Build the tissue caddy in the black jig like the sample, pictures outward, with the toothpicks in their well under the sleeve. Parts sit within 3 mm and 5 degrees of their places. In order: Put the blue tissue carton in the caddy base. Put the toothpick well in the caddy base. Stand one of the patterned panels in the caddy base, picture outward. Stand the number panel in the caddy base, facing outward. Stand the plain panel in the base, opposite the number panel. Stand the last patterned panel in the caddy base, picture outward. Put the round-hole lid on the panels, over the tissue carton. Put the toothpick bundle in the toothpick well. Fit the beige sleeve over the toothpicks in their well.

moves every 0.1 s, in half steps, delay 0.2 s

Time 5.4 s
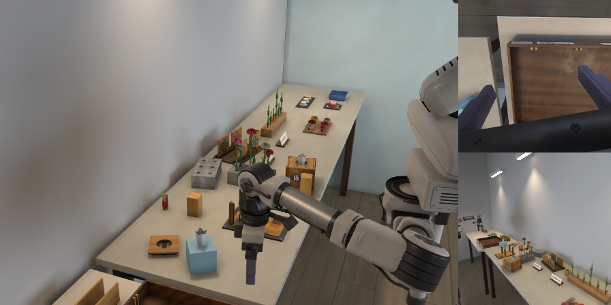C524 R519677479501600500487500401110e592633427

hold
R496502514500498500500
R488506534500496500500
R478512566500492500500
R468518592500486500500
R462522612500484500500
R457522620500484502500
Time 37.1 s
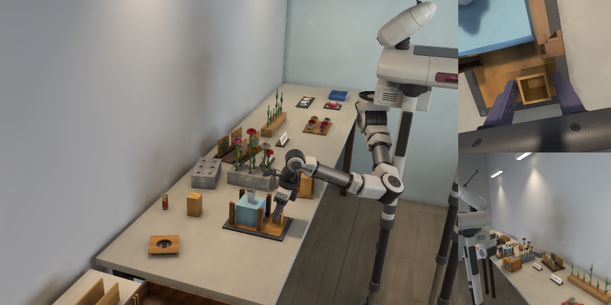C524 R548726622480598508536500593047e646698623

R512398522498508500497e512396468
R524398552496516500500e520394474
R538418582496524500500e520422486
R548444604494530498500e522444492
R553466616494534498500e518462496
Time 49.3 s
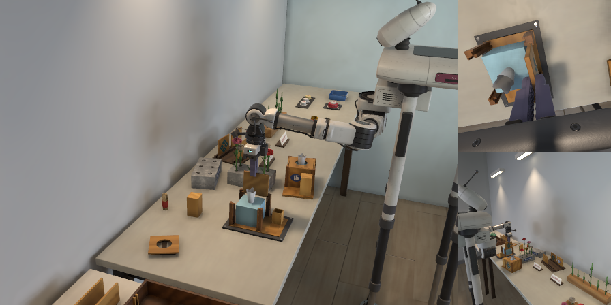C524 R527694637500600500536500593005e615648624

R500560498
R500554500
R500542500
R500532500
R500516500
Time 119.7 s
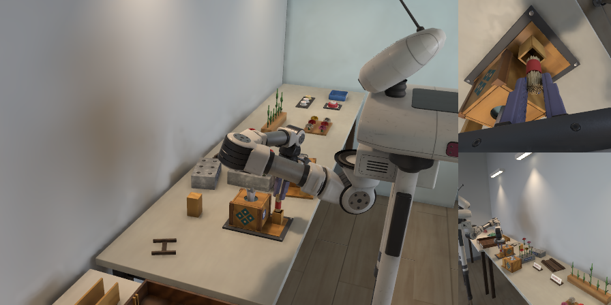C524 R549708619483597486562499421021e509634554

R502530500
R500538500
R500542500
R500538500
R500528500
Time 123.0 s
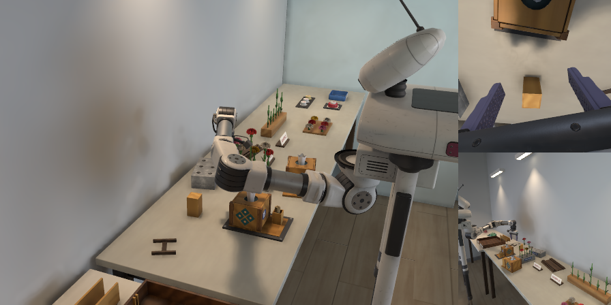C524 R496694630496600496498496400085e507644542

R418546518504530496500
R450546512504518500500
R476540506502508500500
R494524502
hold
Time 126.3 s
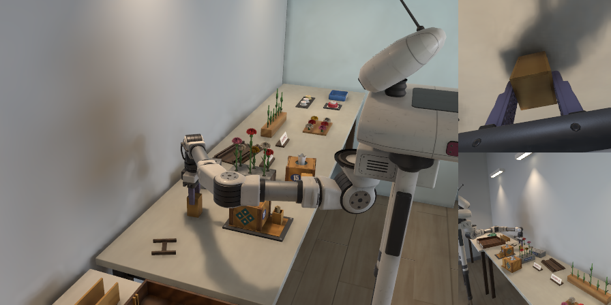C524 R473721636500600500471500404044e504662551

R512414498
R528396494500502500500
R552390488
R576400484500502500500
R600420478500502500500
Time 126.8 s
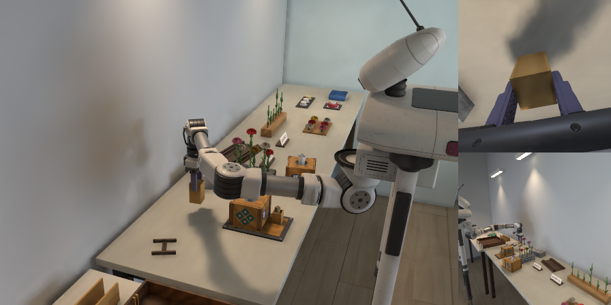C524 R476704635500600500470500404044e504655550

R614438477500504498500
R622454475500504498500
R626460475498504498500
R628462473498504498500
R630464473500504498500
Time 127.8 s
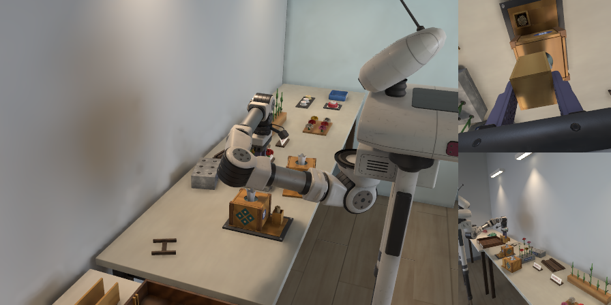C524 R535679622499600500465500406044e509638537

R550594490
R524584496
R510560500500500500500
R504530500
hold
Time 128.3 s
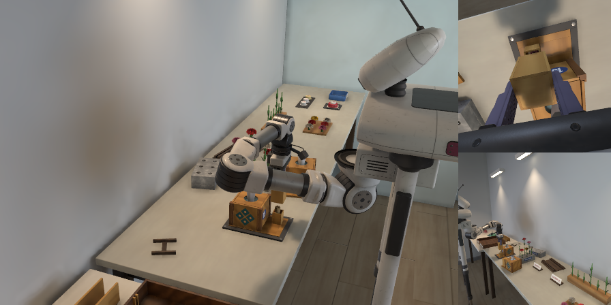C524 R550697619501600500463500407044e507643539

R500500500
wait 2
R500514500
R500528502
R500536502
R500532502
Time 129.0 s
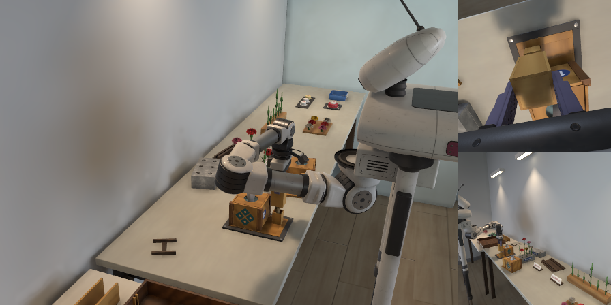C524 R550701619500600500463500407044e507645540

R500526500
R500520500
R500522500
R500530500
R500540500
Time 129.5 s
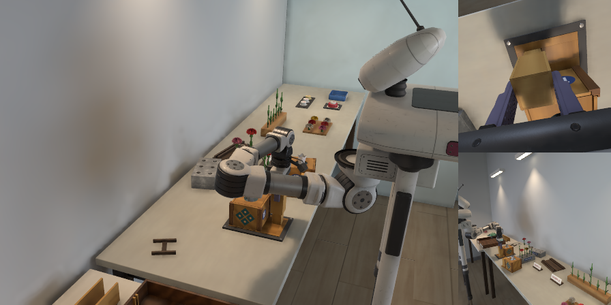C524 R550708620500600500463500407044e506648540

R500544500
R500538500
R500528500
hold
R500504500
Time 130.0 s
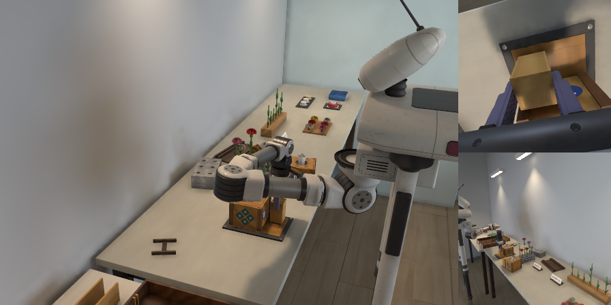C524 R550717620501600500463500407044e505653541

hold
hold
R500502500500500502514
hold
hold
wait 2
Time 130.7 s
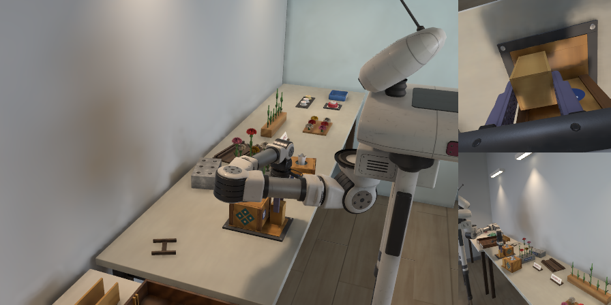C524 R550719620500600500463500407044e505653541

hold
hold
hold
R500476500
R502446498500500500540
R510412496500500500540
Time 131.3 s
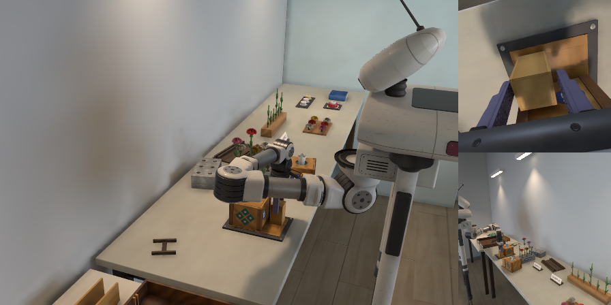C524 R550719620500600500463500407058e505653541

R522392492500500498540
R542390486500500498540
R554400480498500500531
R550426480
R534450486
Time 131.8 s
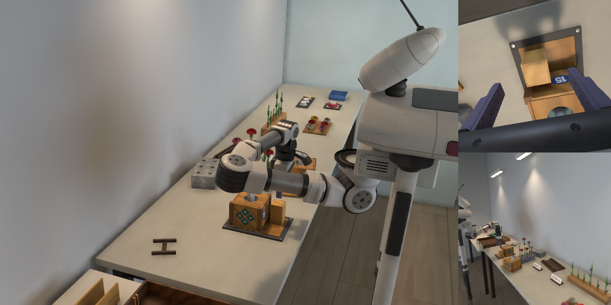C524 R554698618500600500464500407093e507643541

R518476494500500498500
hold
hold
R500500500
hold
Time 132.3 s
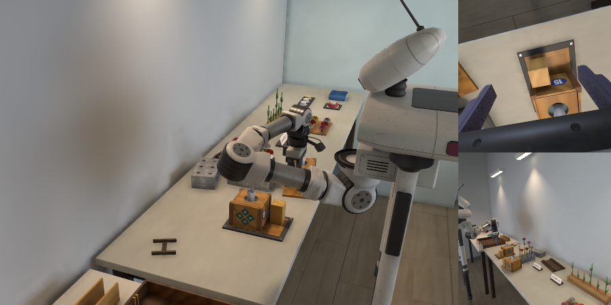C524 R562687615500600500463500407110e509636543

hold
hold
hold
hold
hold
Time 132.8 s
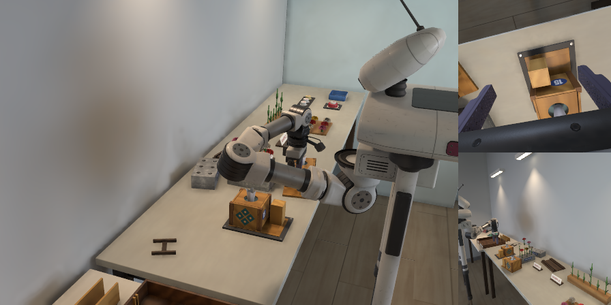C524 R562687615500600499463499407110e509636543

hold
hold
hold
hold
hold
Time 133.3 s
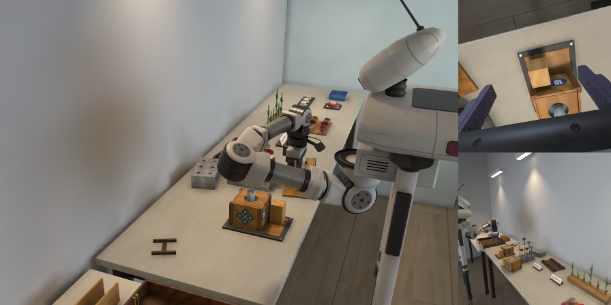C524 R562687615500600499463499407110e509636543

done
